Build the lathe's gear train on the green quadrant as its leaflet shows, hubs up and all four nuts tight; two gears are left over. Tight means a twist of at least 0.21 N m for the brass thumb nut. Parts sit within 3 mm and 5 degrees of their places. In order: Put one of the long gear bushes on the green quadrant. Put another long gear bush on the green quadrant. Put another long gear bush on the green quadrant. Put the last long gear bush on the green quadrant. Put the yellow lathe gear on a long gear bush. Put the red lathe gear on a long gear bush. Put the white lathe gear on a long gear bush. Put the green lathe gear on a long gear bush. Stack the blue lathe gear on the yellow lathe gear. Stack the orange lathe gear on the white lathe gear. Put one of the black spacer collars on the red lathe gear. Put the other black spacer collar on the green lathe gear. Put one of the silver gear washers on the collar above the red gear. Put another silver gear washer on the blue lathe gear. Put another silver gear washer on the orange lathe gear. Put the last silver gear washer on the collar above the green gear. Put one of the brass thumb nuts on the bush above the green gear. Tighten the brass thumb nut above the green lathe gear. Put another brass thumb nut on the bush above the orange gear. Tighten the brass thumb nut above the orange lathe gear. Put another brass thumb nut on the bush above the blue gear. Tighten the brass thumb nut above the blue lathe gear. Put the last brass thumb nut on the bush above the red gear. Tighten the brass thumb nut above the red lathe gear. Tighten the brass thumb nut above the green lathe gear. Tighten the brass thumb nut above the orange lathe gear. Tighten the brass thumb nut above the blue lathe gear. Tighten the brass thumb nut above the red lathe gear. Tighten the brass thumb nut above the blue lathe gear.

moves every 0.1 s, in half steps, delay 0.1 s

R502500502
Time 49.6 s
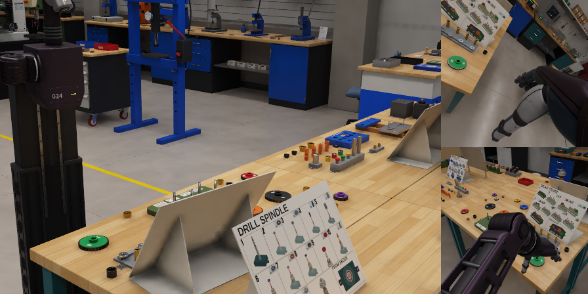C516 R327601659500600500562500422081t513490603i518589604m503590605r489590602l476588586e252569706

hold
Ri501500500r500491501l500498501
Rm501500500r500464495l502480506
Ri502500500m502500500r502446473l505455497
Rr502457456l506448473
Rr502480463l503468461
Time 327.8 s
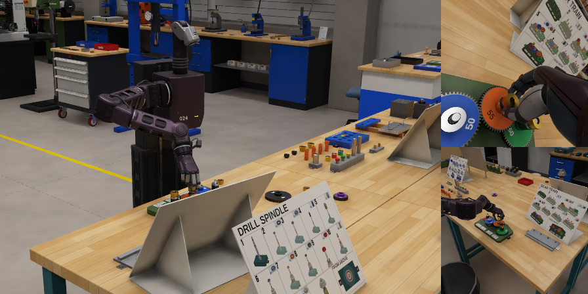C516 R476671722500600500544500410022t512522605i520557605m505556605r491536547l482535543e401605741

R500502502500528500500t500506498i500497499m500497499
R502502502500524500500t500502500i500499500m500499500
Rt500499500i500501500m500501500
Rt501497500i500504500m500503500
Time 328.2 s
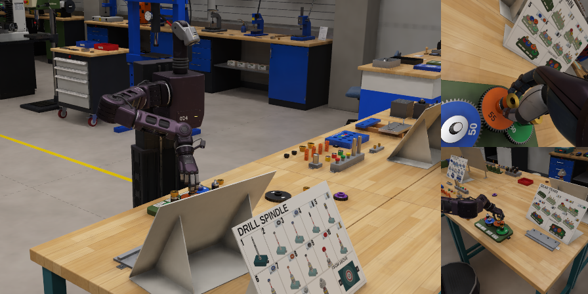C516 R476671722500600500531500405023t511521605i520557605m505557605r491536547l482535543e404605740

Rt501495500i500506500m500505500
Rt501494500i500506500m500505500r500500501l500499503
Rt500497500i500502500r500498505
Rt500499500r500499504l500498505
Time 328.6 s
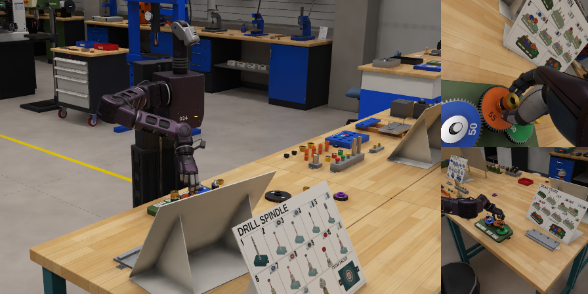C516 R476671722500600500531500405035t512515605i520563605m505562605r492535549l482534545e404605740

R498498498l500499502
R489500477r500498503l500500501
R484502461r500498503l501500501
R499502478
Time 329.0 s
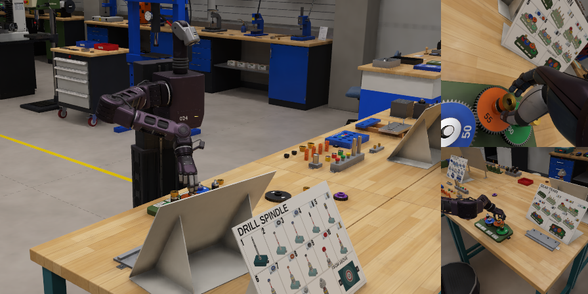C516 R475671719500600500531500405036t512514605i520562605m505563605r492533553l481533547e403605740

R526500505500500500500t501503500r500500501
R545500516t502504500r500501501l500500501
R549500516t506505500l500500501e547492488
R530498540t510509500r500501501l500500501
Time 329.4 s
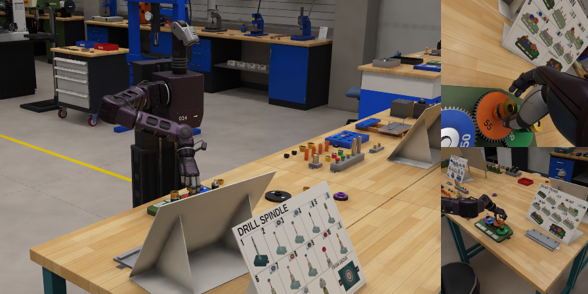C516 R479672718500600500531501405042t505508604i520562605m505563605r492533555l482533548e406606739

R501498560t509512499l500500501
R470500543t503504499l500500501
R456498506t499499500
R447500487m500496499
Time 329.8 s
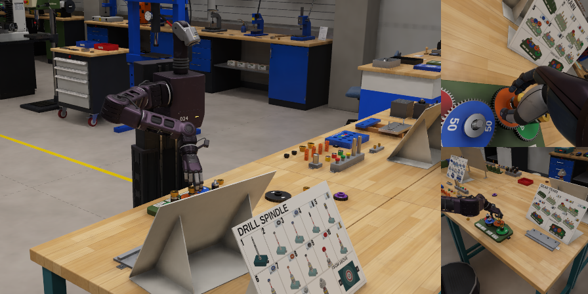C516 R479671726500600500532500405034t515519604i520562605m506569606r492534555l482533549e408605739

R449500485m499491498
R474500465t499499500i498495500m500491498
R511500446i497492500m500498500
R536500466500500500500i499497500m500501501
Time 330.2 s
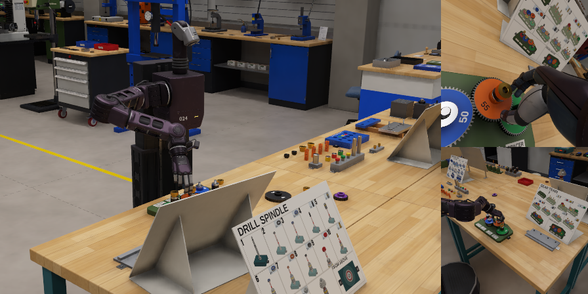C516 R471671720500600500531500405033t513516604i520563605m505561604r492534555l482533550e399606742

R544500500
R547498514i500501500
R547498518t508503501
R530498542t511508501
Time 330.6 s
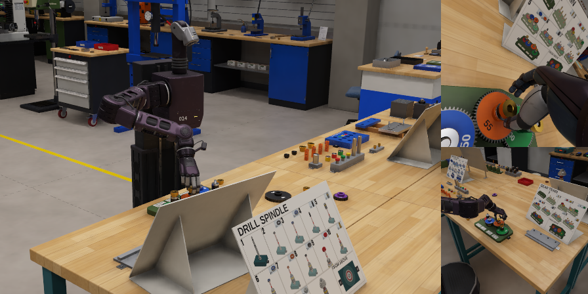C516 R479672718500600501531501405042t504507604i520562605m505562606r492534555l482533550e406605739

R503498562t510512500e504498500
R472498541t502504500e472498507
R454498504t499500500e455496512
R443500487t497498500m499498499e445498517
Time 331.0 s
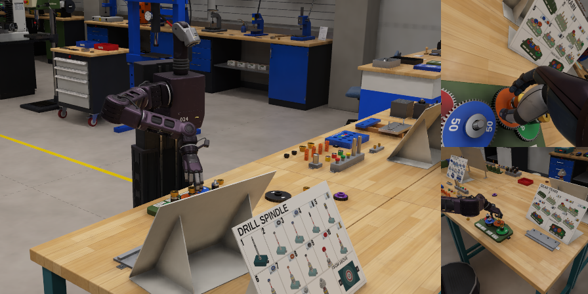C516 R479671726501600500532500405035t515518605i519563605m507567607r492534556l482533550e408605739

R445502485m498492498e443504519
R474502467i499495500m499492498e478504509
R511498446i499491500m500498500
R538498464i500496499
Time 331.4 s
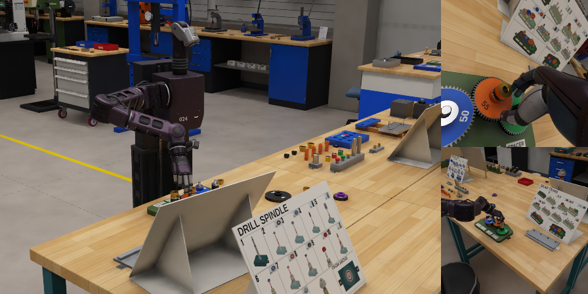C516 R471671720501600500531500405034t513516605i520564606m505561605r492534556l482533550e399606742

R544502500i500499500
R545500514i500501500m500501500
R547498518t508503500
R530498542t512508501
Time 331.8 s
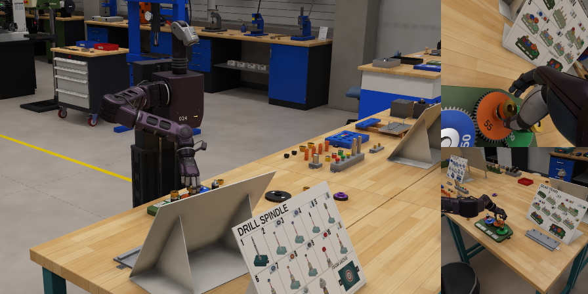C516 R480671719500600501532501405042t507507604i520562605m505562605r492534556l482533550e409605739

R501500560t510512500
R470500541t502504500
R452498506t498500500
R445500487
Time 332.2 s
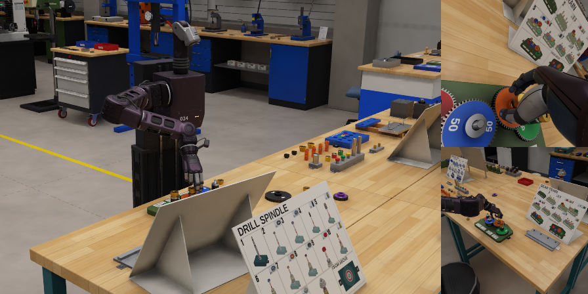C516 R479671726501600500532500405035t515518604i520562605m507568606r492534556l482533550e408606739

R447500485m498491499
R476500465m499491498
R511500446i498491499m500497499e516488495
R536498466i499497500m500501500e537490488
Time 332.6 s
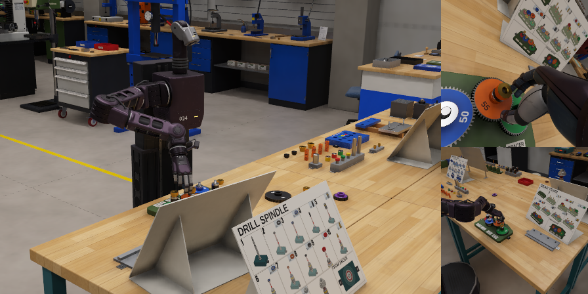C516 R471671720501600500531500405033t513516605i520564606m505561605r492534556l482533550e399606742

R544498500
R545498514i500501500
R547498518t508503500
R530498540t511508500
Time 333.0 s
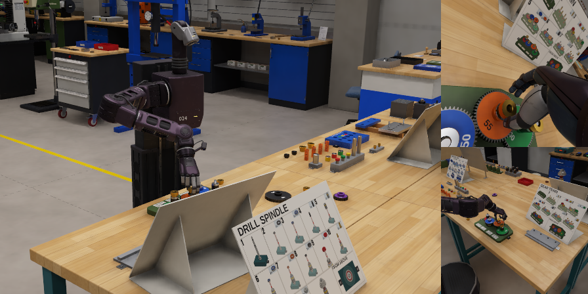C516 R478672718500600501531501405042t504508604i519562605m505562605r492534556l482533550e406605739

R503500560t509511500
R470500541t502504500
R454498506t499500500
R445500487t498499500
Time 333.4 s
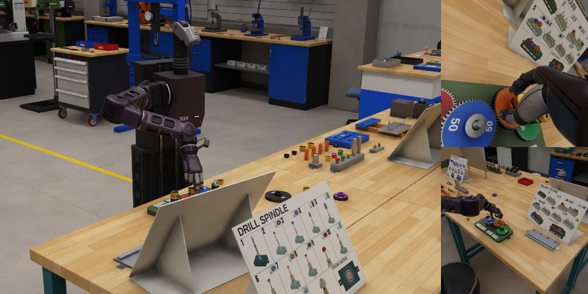C516 R479671726501600500532500405035t515518604i519562605m507568606r492534556l482533550e408605739

R447500485m498492499
R474500465t499499500m499491498
R511500446i499491499m500497499e516490495
R538500464i500496500m501500500e535492488
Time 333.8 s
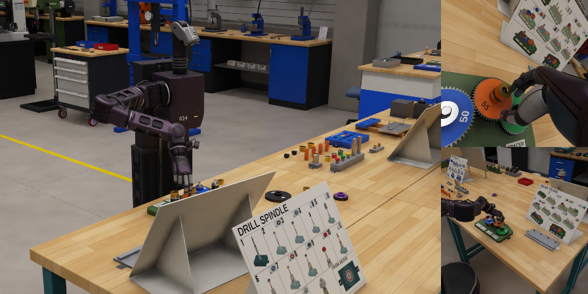C516 R471671720501600500531500405033t513516604i520564605m505561605r492534556l482533550e399606742

R544498498i500499500m500502501e539494488
R545498514i500501500
R547498518t508503501
R530498542t511508501i500501500
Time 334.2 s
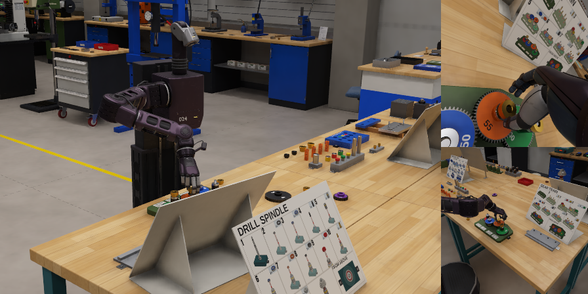C516 R480672719500600501532501405042t507507604i520562605m505563605r492534556l482533550e409604739

R501498560t509512500
R470498541t502504500
R454498506t499500500
R445500487t498499500
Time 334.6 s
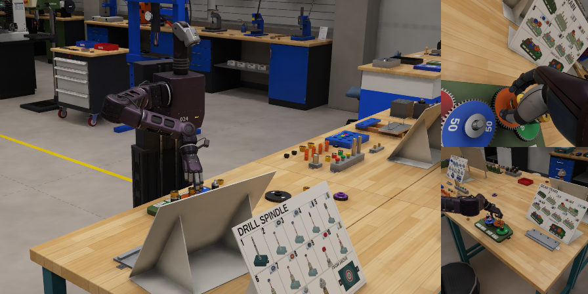C516 R479671726501600500532500405035t515517605i520562605m507568606r492534556l482533550e408605739

R447502483t498499500m498491498
R474502465m499491498
R511500446i498491500m500497500
R538498466i500497500m500501500
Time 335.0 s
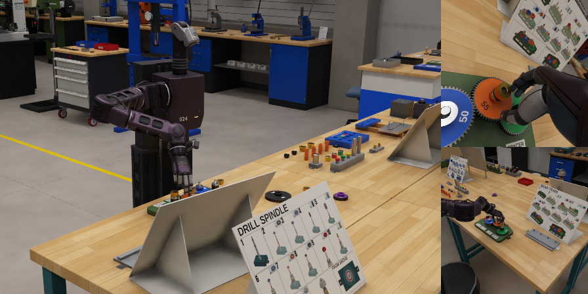C516 R471671720501600500531500405033t513516605i520564605m505561605r492534556l482533550e399606742

R544500498e545490486
R545498514i500501500e543494488
R547498518t508503500e547494488
R530498542t512508500e524502495
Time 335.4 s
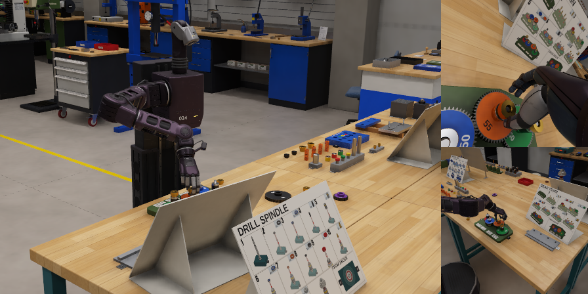C516 R478672718500600501531501405042t504508604i520562605m505563605r492534556l482533550e406604739

R507498562t511511500e506498498
R489500554t503504500e492506502
Rt498500500
hold
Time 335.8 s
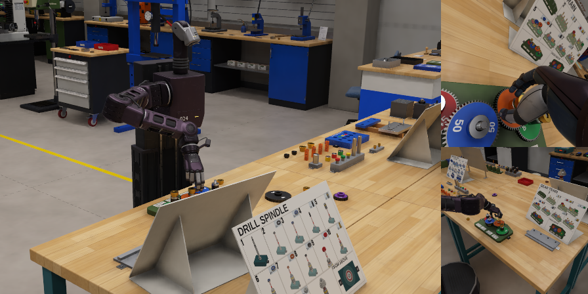C516 R481671727501600500531500405033t516518604i520562605m505565605r492534556l482533550e410604739

Rm500497500
Rt499499500
R488500497m500496500
R471500489
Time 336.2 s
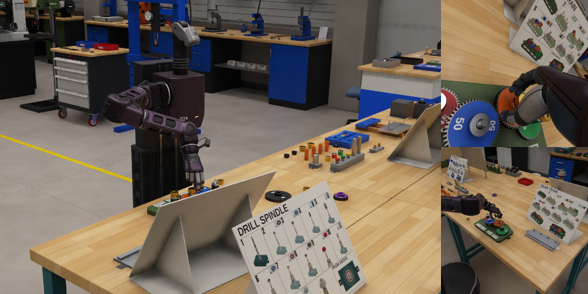C516 R480671727500600500532500405035t513516604i520562605m506565605r492534556l482533550e409605739

R453500482
R439502485m498493499
R455502476m498489498
R492500454i498492499m499493498
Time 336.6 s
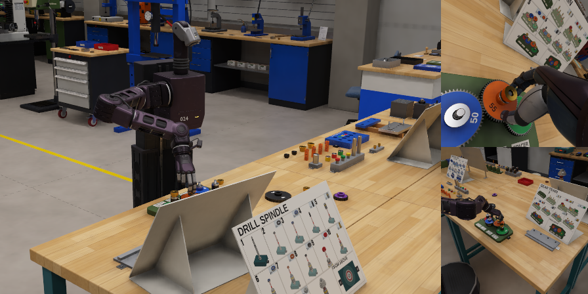C516 R472672723500600500532500405037t513516604i521570606m506563606r492534556l482533550e401605741

R528498451m499500500
R543500482i500499500m500503501
R546500510
R549498514
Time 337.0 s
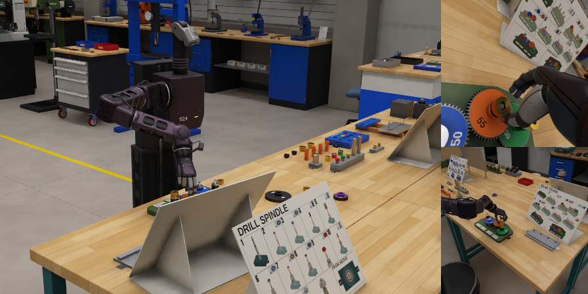C516 R476672717500600501531501405035t506514604i520562605m505561605r492534556l482533550e403605740

R541498530t510504501m500501500e541490490
R519496557t515509501e516496497
R487498555t509509500e486498503
R459500522t501502500e459502510
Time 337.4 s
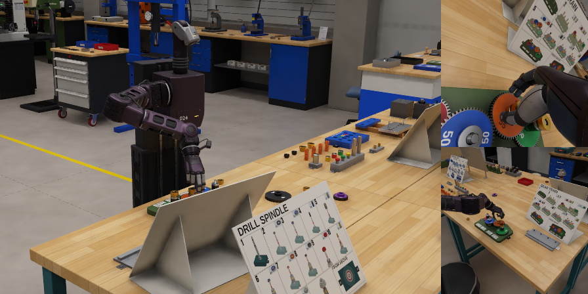C516 R482672725500600500532500405034t514516605i520562605m505562605r492534556l482533550e410604738

R448498493t497500500e445504515
R441502485t497499500e439506519
R457500474m498490498
R490498451
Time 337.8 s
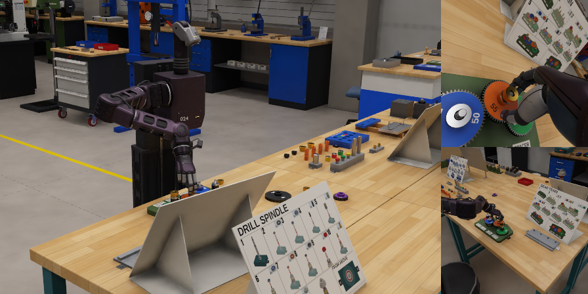C516 R472672723501600500532500405038t513517605i522570606m505565606r492534556l482533550e401605741

R524498453i499494499m500499499
R543500484i500499500m500501500
R546500510
R547498514
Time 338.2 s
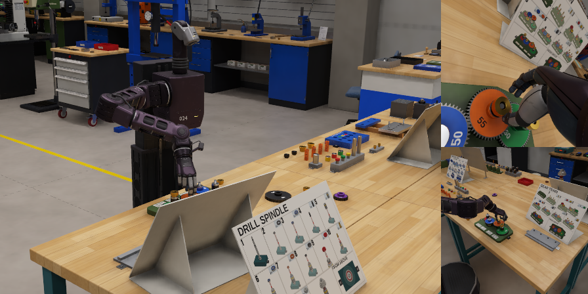C516 R476672717500600501531501405035t505514604i520562605m505562605r492534556l482533550e403604740

R541498520t511503501
R521496531t516507501
R493492528t514512500
R469482511t503504500
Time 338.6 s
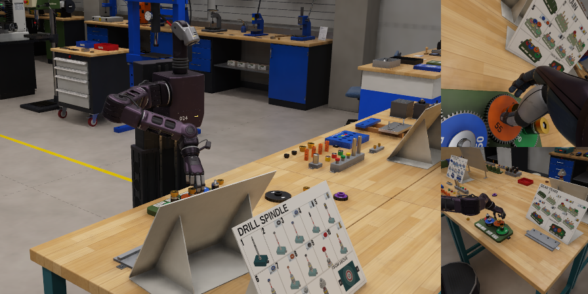C516 R481671722500600500532500405035t514515605i520562605m505562605r492534556l482533550e410604739

R468480498t498500500
R482486497
hold
Rt499499500
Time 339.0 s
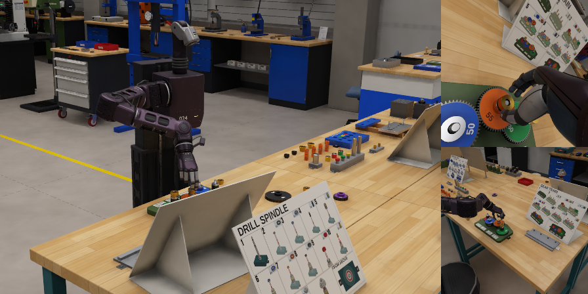C516 R476668721500600500531500405033t514517604i520562605m505562605r492534556l482533550e404604740

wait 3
R500500502
R500500502
hold
hold
R500484502t499496500i500504500m500505500
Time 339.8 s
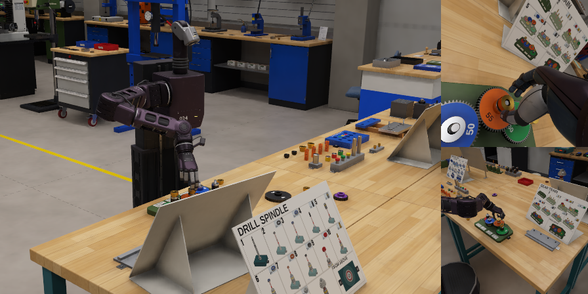C516 R476669721500600500531500405033t513516604i520562605m505562605r492534556l482533550e404604740

R504470504500498500500
R524458507500496500500e512472499
R545458512500494500500t500498500
R573474516500492502500
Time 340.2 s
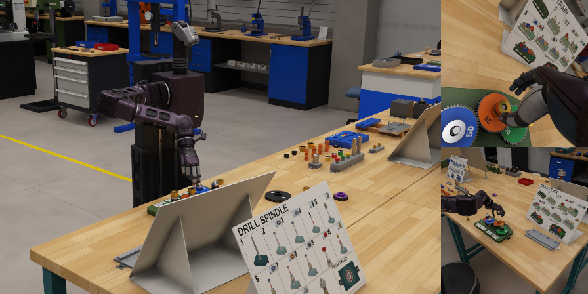C516 R479663722501600500533500406041t512513604i520566605m505567605r492534556l482533550e404601740

R589492518500490502500
R589506518500490500500
R575510516498492498500
R553510513498494500500
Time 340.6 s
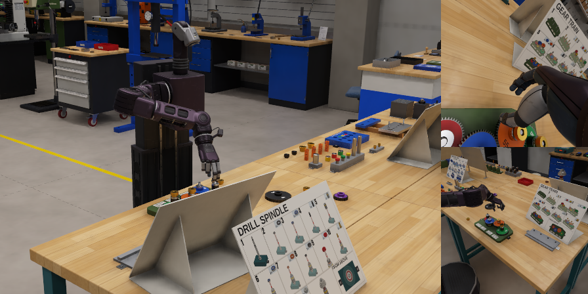C516 R496661725500600501539501408042t513512604i520566605m505567605r492534556l482533550e419598738

R538506510500496500500
R520502507
R508500504
hold
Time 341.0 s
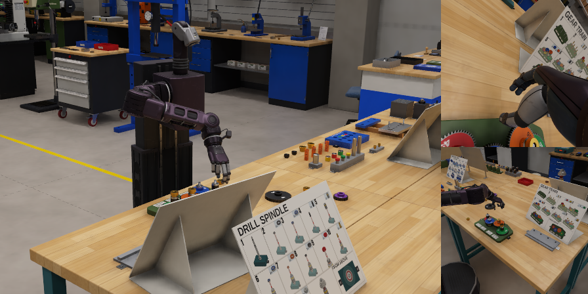C516 R502663726500600501541501409042t513512604i520566605m505567605r492534556l482533550e428599737

hold
B500502505
B499506518
B497512536
B496517552
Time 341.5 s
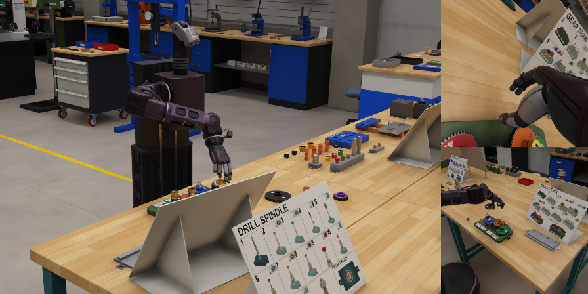C516 R505663728500600501543501410042t513512604i520566605m505567605r492534556l482533550e431599737

B495519561
B495519562
B496517554
B497513541
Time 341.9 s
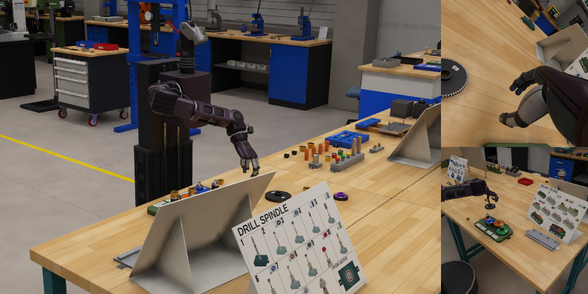C516 R530663745500600500557501418042t513512604i520566605m505567605r492534556l482533550e455599742

B499507521
hold
hold
hold
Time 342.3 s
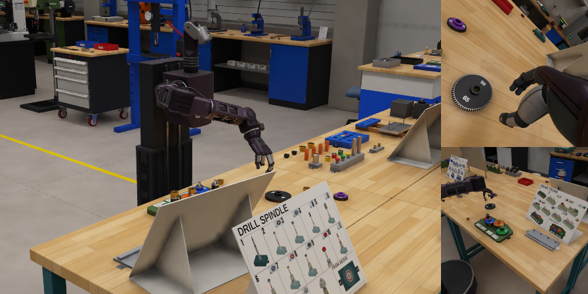C516 R540663754500600500563500423042t513512604i520566605m505567605r492534556l482533550e465599745

hold
hold
R515500511500498500500
R531504518500496500500
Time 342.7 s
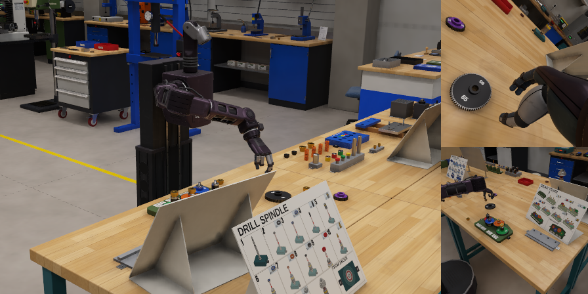C516 R540663754500600500563501422042t513512604i520566605m505567605r492534556l482533550e465599745

R553506529500494500500
R570508537500492500500
R584508544498492500500
R592510549498490500500
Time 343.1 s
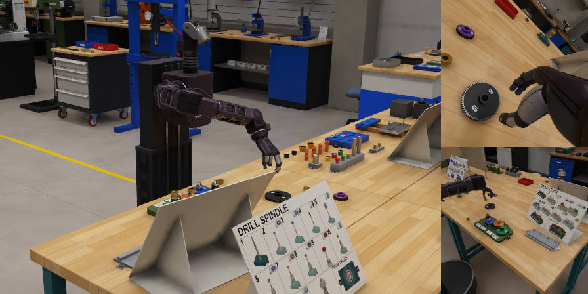C516 R550664759499600501566501425042t513512604i520566605m505567605r492534556l482533550e475600748

R596510551498490498500
R596514551500490498500
R594520549500490498500
R588530546500488498500
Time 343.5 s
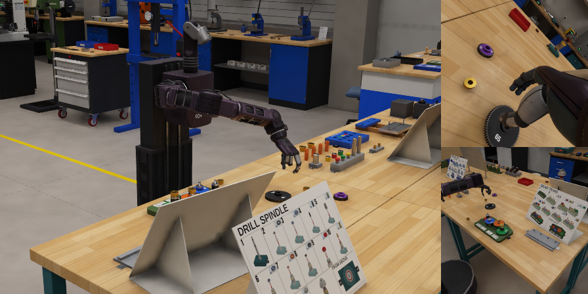C516 R569666768499600500571501430042t513512604i520566605m505567605r492534556l482533550e492604758

R570546537498490498500
R549556526498492498500
R523552513498494498500
R508540504
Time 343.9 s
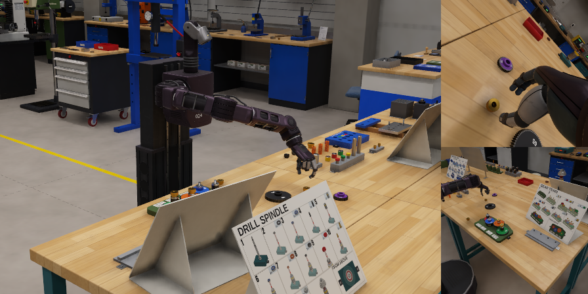C516 R584675776499600500576501435042t513512604i520566605m505567605r492534556l482533550e504612770

R500522502
hold
hold
hold
